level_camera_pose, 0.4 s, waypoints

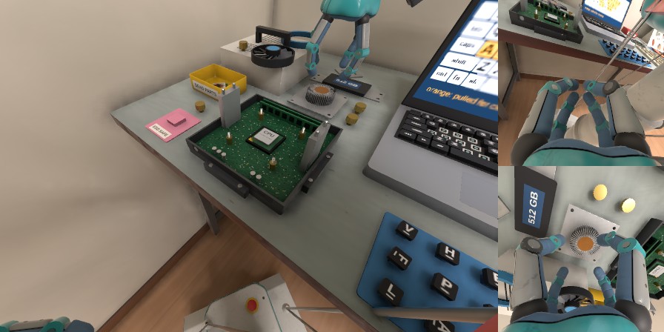R 155 143 373, 0 100 0, -89 0 -45, 62, tips 0 -38 123, 38 0 123, 0 38 123, -38 0 123. L -126 192 -26, 81 26 52, 41 -89 -19, 13, tips 0 14 123, 13 0 124, 0 -13 124, -13 0 123. Base. Head -21 50. Camera 1064, 0 77 64, 100 0 0
R539536343500600500411500455062t500500500i500500500m500500500r500500500 L468548243581526552541411481013t500500500i500500500m500500500r500500500 B500500500 E500500

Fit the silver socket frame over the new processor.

R565540374500600501401500487062
